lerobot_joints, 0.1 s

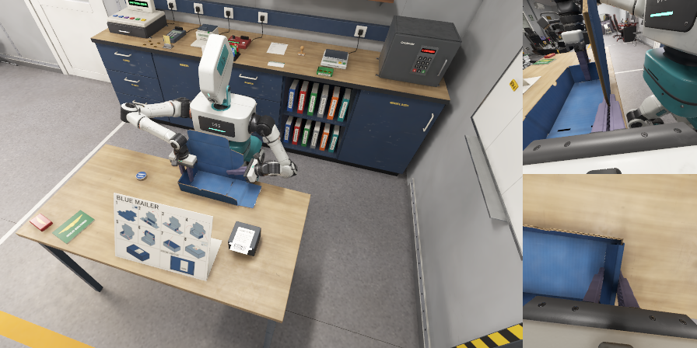R joints 113 29 -103 113 -72 80 81, 378 -80 828, 1 2 -100, -1 -100 -2, 26. L joints 2 31 16 135 -72 96 -41, 290 124 863, 0 -92 -40, -100 -1 1, 3. Torso joints 195. Base. Camera 1188 551 1952, -64 -18 -75, -30 95 3
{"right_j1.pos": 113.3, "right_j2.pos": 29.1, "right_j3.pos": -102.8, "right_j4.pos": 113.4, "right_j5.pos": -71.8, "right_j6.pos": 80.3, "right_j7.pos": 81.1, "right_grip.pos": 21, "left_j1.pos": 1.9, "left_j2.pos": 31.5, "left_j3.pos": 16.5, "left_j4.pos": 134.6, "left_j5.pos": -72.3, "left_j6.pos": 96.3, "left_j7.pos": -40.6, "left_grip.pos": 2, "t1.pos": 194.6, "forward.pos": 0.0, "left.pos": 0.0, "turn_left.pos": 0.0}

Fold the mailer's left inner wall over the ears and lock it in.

{"right_j1.pos": 114.7, "right_j2.pos": 29.3, "right_j3.pos": -104.3, "right_j4.pos": 113.4, "right_j5.pos": -70.7, "right_j6.pos": 80.4, "right_j7.pos": 80.0, "right_grip.pos": 13, "left_j1.pos": 2.5, "left_j2.pos": 31.8, "left_j3.pos": 16.3, "left_j4.pos": 134.6, "left_j5.pos": -72.0, "left_j6.pos": 96.3, "left_j7.pos": -39.9, "left_grip.pos": 0, "t1.pos": 192.9, "forward.pos": 0.2, "left.pos": 0.0, "turn_left.pos": 0.0}
